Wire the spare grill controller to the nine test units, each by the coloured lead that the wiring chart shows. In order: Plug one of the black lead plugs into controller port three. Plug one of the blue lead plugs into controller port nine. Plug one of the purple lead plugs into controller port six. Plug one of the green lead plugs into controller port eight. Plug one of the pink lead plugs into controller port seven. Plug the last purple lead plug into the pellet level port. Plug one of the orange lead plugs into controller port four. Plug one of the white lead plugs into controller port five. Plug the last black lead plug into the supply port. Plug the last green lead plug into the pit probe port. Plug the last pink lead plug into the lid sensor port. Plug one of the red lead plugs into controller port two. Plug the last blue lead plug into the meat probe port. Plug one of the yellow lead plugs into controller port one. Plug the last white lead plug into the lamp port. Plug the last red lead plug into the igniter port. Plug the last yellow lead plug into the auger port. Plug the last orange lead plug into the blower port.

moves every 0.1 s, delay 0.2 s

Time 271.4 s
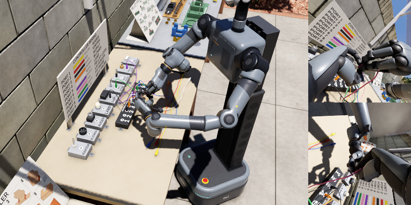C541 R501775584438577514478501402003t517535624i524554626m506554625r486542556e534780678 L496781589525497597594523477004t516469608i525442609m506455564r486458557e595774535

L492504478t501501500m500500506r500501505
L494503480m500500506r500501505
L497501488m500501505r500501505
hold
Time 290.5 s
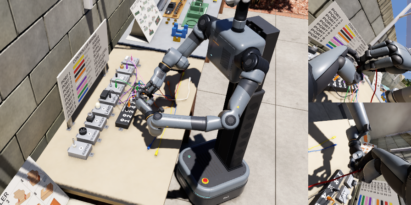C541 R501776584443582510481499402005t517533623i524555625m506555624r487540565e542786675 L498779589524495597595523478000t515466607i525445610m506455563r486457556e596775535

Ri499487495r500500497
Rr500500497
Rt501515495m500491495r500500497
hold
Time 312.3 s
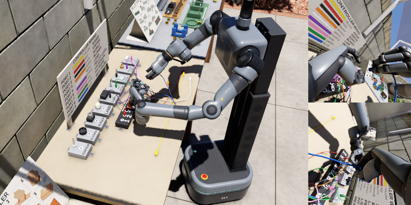C541 R502774616445578529457502410004t517535623i524555624m506555624r486543556e553778700 L492783613545496589587522457010t517472608i526435609m506456574r487460566e577772549

hold
hold
hold
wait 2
R500501499
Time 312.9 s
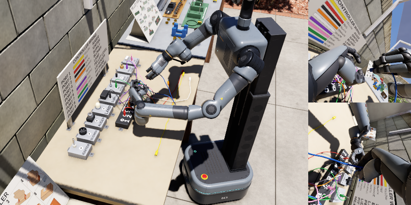C541 R502774616445578529457502410004t517535623i524555624m506555624r486543556e553778700 L492783612545496589587522457010t517472608i526435609m506456574r487460566e576772550

hold
R500500500
Rt500511497i500495499
L500500499
R499500503499503500500 L501500496498499500500
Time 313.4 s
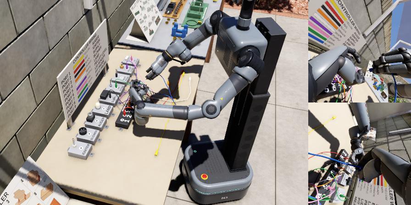C541 R502774616445578529457502410004t517535623i524555624m506555624r486543556e553778700 L492783612545496589587522457010t517472608i526435609m506456574r487460566e576772550

R496500506498506500500 L502500492496499500500
R493501510496510500500 L504502486493498501500
R490502513495514501500 L504503480491496501500
R488502516495516502500 L505502477490496501500
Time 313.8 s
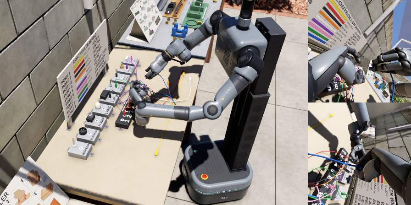C541 R500774617446579530451500413004t517535623i524555625m506555624r486543556e553779700 L492783610544500590588521457010t517472608i526435609m506456574r487460566e578771548

R488502517495517501500 L506502475489496501500e514490474
R488503518494518501500 L506503475488496501500
R487502517494518502500 L506503475488496501500
R487502517494518502500 L506503476488496501500
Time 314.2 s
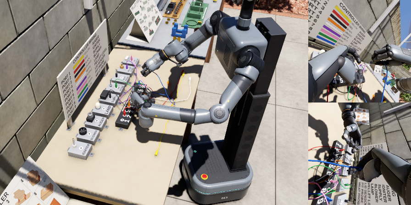C541 R495776624453581535432492427004t517535623i524555625m506555624r486543556e555781700 L494785600538515591590515460010t517472608i526435609m506456574r487460566e584769538

R487502518494518501500 L505502476488496502500
R487502518495518501500 L505502476489496502500
R487502518495518501500 L506503476489496501500
R488502517494517501500 L506503476488495501500
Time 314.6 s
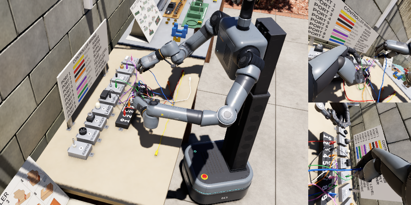C541 R490776632462584539415485450004t517535623i524555625m506555624r486543556e557782699 L497787589532532589593510463010t517472608i526435609m506456574r487460566e590764529

R488502517494517501500 L506502476488496501500e513483484
R488502518494518502500 L506503476488496501500e513482485
R487502519495518502500 L505503476489496501500
R487503518495517501500 L505504476489496501500
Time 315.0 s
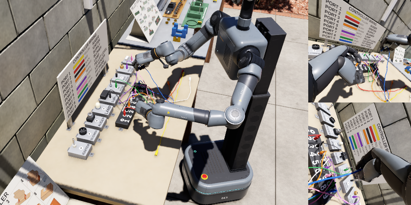C541 R484777640471587540405480475004t517535623i524555625m506555624r486543556e558783697 L499789578526548584595505468010t517472608i526435609m506456574r487460566e597758522

R487502518494517501500t501513496i499493498e496497496 L505502476488496502500
R487502518494518502500 L506503476488496501500
R487502519494518502500 L506503477488495501500
R487503518494517501500 L506503477488495501500
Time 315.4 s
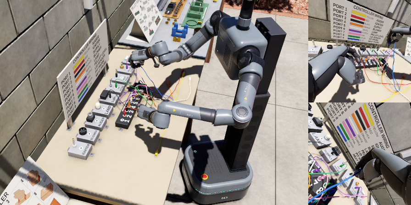C541 R479778647480590539403477503003t517535623i524555625m506555624r486543556e557783694 L501791567519562576597502474010t517472608i526435609m506456574r487460566e603752517

R488503518495517501500 L506503477488496501500
R488505518495518501500 L505504477489496501500
R487507518494518501500 L505505477489496501500
R487507519494517501500 L505508478488496501500e508485495
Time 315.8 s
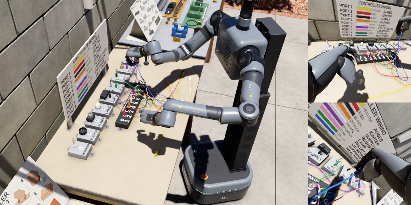C541 R473780655488593535408476531003t517535623i524555625m506555624r486543556e556782692 L504793557514575565598499481010t517472608i526435609m506456574r487460566e608745513

R487506519494517502500 L505511480488496501500e509484495
R488507519494518502500 L505513481488496501500
R488507519494518501500 L505515480488496501500
R488506518495517501500 L505516480488496502500
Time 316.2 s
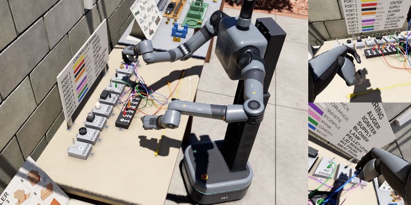C541 R468783663494596528420479556003t517535623i524555625m506555624r486543556e554780688 L506798547509585551599497487010t517472608i526435609m506456574r487460566e613738511

R488507518495517501500 L505516480488495502500
R488507519494518502500 L504515481489495501500
R488508519494518501500 L505515481489496501500
R488508518494517501500 L505516481488496501500
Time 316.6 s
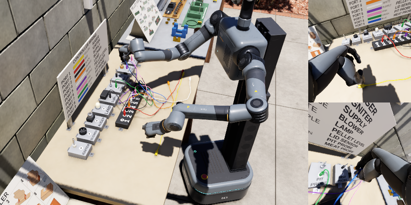C541 R462786671499598520438483577003t517535623i524555625m506555624r486543556e551777685 L508805538504593536600498495010t517472608i526435609m506456574r487460566e616735510

R489510517495516501500 L504516482488496501500
R491517514496513501500 L504517484489496501500
R494525510497509501500 L503519487490496501500
R497534506e504503503 L502522492491497501500
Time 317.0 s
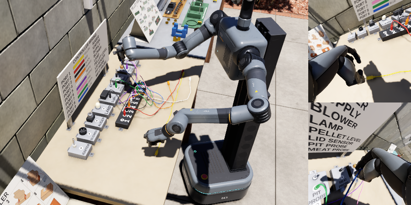C541 R457790679502599512460490591003t517535623i524555625m506555624r486543556e547773683 L510812529501598519600498501010t517472608i526435609m506456574r487460566e618735509

R499538502500501501500 L501523497492497501500
R500537501 L501523500493497501500
R500531500m500493497 L501522500494498501500
R500521500 L500517500496499501500
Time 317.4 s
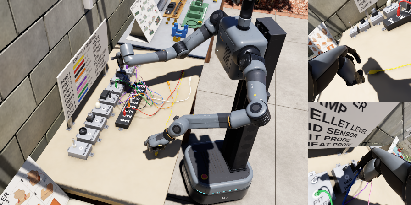C541 R456805681501600510466491593003t517535623i524555625m506555624r486543556e548773683 L510822526500600507600500506010t517472608i526435609m506456574r487460566e619741511

R500512499 L500511500497499501500
R500505500 L500505500
hold
hold
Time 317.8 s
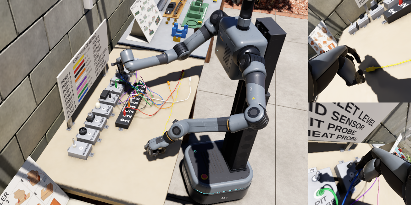C541 R455813681501600510465491593003t517535623i524555625m506555625r486543556e549775682 L510828525498600501600501508010t517472608i526435609m506456574r487460566e619748512

hold
R500501500499500500500 L501504503
R500503500499500501500 L502508505500500499500
R500503500499500502500 L503513507
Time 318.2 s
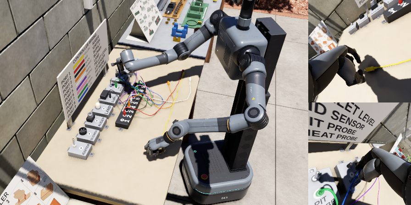C541 R455813681501600510465491593003t517535623i524555625m506555625r486543556e550775682 L510828525498600501600502508010t517472608i526435609m506456574r487460566e619749513

R500503500 L503514507
R500503500 L503514505
R500503499 L501511502
R500503499 L500508501
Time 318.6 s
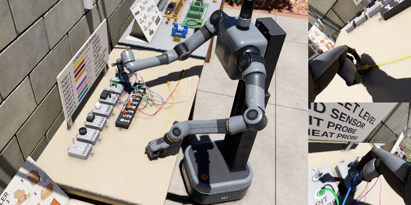C541 R455815681499600508465492593003t517535623i524555625m506555625r486543556e550776683 L511833528499600501600501508010t517472608i526435609m506456574r487460566e619752514

R500503500 L500505500
R501503501 L500503500
R501503501
R500503500
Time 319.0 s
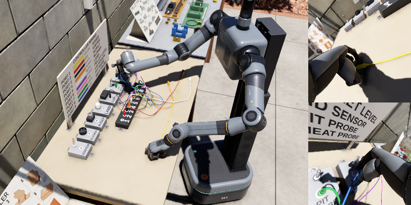C541 R455816681499600508465492593003t517535623i524555625m506555625r486543556e550776682 L511837529499600501600501508010t517472608i526435609m506456574r487460566e619755515

Rt501514495i499493497m500492497
Rt502516495i499492497m500491497
Rt502518494i499491497m500490496
Rt502522491i499489495m500488494
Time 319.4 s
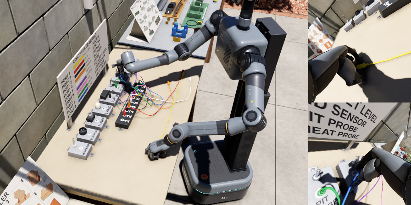C541 R455816681499600508465492593003t517535623i524554625m506555625r486543556e551776682 L512837529499600501600501508009t517472607i526435609m506456574r487460566e619755515

R500505500t503526489i499486494m500486493
R500508501t503527489
R501512501m500486492
R500513501
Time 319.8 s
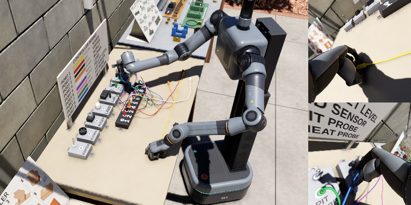C541 R455817681499600508465492593002t517536623i524554624m506554625r486543556e551776682 L512837529499600501600501508009t517472607i526435609m506456574r487460566e619755515

R501515501
R501516502 Lt500501501
R501514502 Lt500502501
hold
